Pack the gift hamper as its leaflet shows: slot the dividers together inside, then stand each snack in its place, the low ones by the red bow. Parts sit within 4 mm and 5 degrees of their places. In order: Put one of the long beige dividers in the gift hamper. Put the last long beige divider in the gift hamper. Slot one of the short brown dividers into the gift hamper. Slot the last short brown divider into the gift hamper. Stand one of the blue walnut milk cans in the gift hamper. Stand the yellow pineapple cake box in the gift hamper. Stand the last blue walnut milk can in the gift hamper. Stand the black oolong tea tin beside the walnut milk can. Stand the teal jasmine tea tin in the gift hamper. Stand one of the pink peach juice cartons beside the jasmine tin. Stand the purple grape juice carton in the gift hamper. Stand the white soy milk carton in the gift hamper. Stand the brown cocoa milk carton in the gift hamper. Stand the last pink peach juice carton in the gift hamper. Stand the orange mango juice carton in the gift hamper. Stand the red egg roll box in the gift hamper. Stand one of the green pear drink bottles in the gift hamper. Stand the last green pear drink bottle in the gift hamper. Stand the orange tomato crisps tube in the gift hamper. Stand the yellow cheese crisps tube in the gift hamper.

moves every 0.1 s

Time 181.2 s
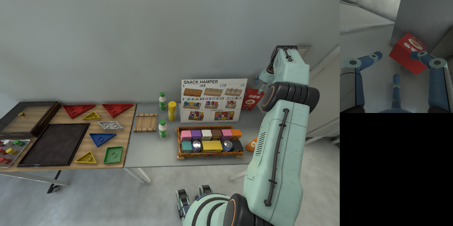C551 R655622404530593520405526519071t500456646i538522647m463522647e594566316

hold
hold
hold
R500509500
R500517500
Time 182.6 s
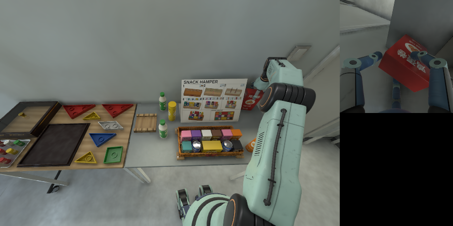C551 R655635405530593519406526519071t500456646i538522647m463522647e594568317

hold
Ri495498500m504498500
Rt500505500i500501500m504498500
Rt500499500m504498500
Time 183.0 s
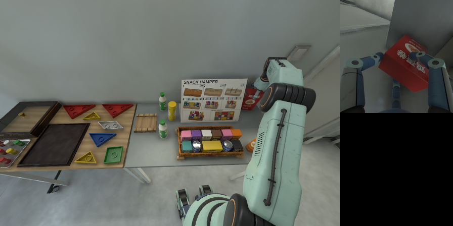C551 R655635405530593519405526519063t500461646i535520647m466519647e594568317

R500500500t500499500m504498500
Rt500504499i493496498m505498499
Rt500512498i484491496m513493496
Rt500519495i477487492m521488492
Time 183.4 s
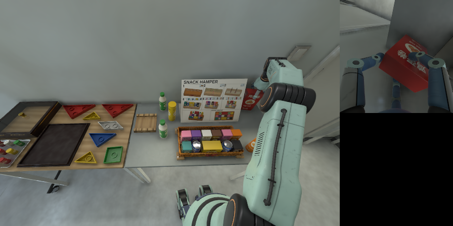C551 R655635405530593519405526519058t500463646i534519646m469518646e594568317

Rt500518495i477487492m522487491
R500493499i477489493m522488491
R499481497t500515495
R497468490500499500500t500512496i477492493m522489491
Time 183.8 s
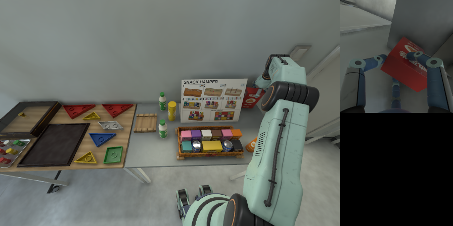C551 R655630403530593519405526519051t500468645i532515646m470516646e594566316

R494457482i477494493
R492451476
R492451475499499500500
R492451476t500510497i477494492m523490491
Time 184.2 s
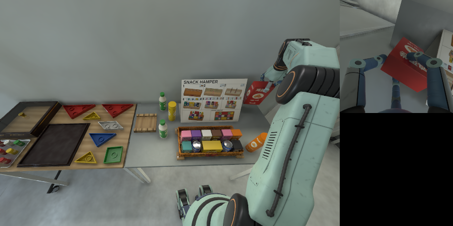C551 R652609393530593520405527517051t500469645i532516646m470516646e589548308

R491453477499499501500
R490450476499499501500i476495492
R490452477498499501500
R486460473498498501500
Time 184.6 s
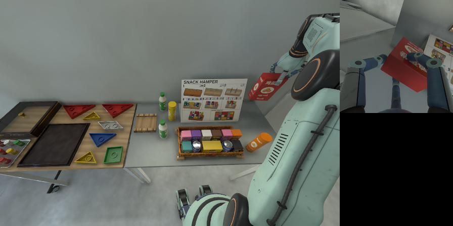C551 R647589383529594519405526515051t500469645i531517646m469516646e584536299

R480477465i476496492m523491491
R473491458499498501500
R468501457498497501500
R465506460497497502500i476495492m524491491
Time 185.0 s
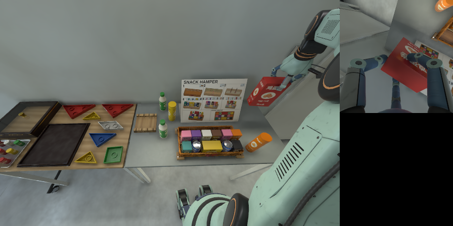C551 R635586365528594519404526511051t500470645i531518646m469517646e573521283

R462507463498498502500t500508497
R458507466498498502500m524492491
R455506470498497501500
R454506475498497501500t500507498
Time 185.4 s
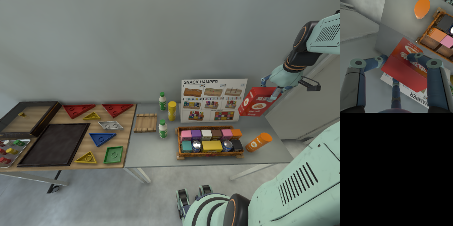C551 R616590350526595518403525507051t500470645i530518646m469517646e561513267

R451507480498497502500m525492491
R449507484497497502500
R448506487498497502500
R448506491498497502500t500506498i476495491
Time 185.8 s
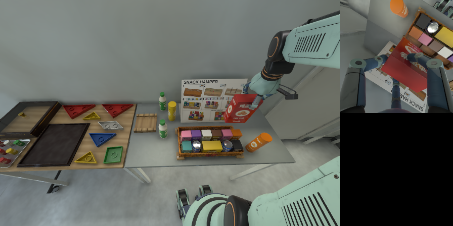C551 R594593343524596516403524502051t500470645i530518646m469517646e554509255

R447506495498498502500m525493491
R446506499498498502500
R448507501499498502500
R459510502499498502500i475495491
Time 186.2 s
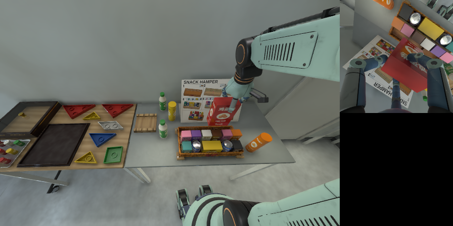C551 R572597342523596515403523498051t500470645i530518646m469517646e553509250

R477513503t499505498m525493491
R490512503
R496507501t499505499m525494491
Rt499505499
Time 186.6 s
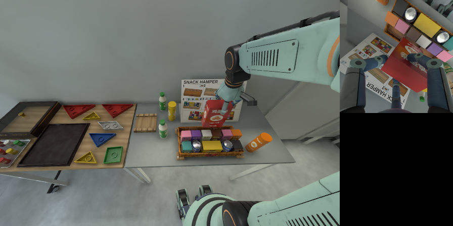C551 R567601342522597515403522498052t500470645i530519646m469517646e553509252

hold
R500500501500500501500
Rt499504499m526494491
Rt499504499
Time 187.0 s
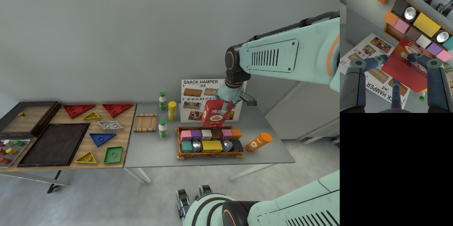C551 R567601342521597514402521498052t500470645i530519646m469518646e553509253

Rt499504499m526495491
Rt499504499
R500504501500499501500t499504499
R499514502500498501500t499504499i476495492
R499523502500498501500t499504499
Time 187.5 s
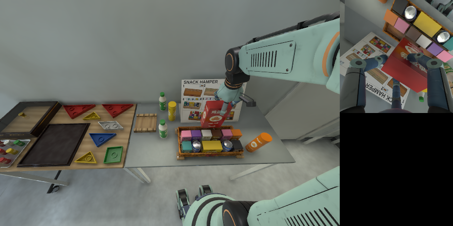C551 R567604343520597515402521496052t500470645i531519646m469518646e553509254

R499528501t499504499i476495491m526495491
R500527500501500501500t499504499
R500523500t499503499
R500515499t499503499i475494491m526495491
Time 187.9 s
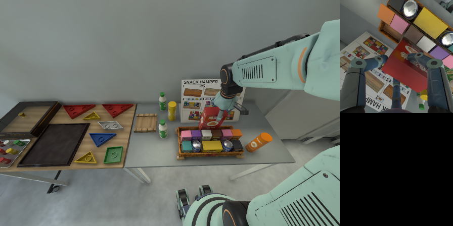C551 R567616343519597515402520496052t500470645i531519646m469518646e553510260

R500506499t499503499
R500501500t499503499
R500500500t499503499
Rt499503499
Rt499503499
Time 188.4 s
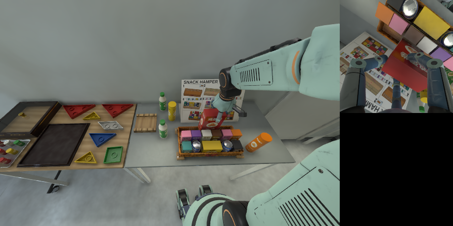C551 R567618343519597516402520496052t500470645i531518646m469519646e553511260

Rt499503499
Rt499503499
Rt499503499
R500500499t499503499
R500502498500501500500t499503499
R500503497501502500500t499503499
R500502498t499503499
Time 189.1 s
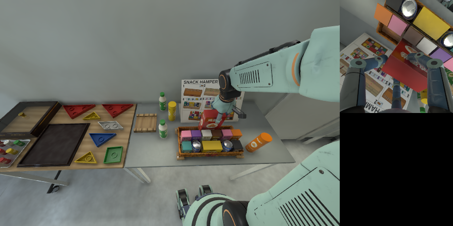C551 R567619342519597516402520498052t500470645i531518646m469519646e553511260

R500503499t499503499
R500506499t499503499
R500507500t499503499
R500506501t499503499
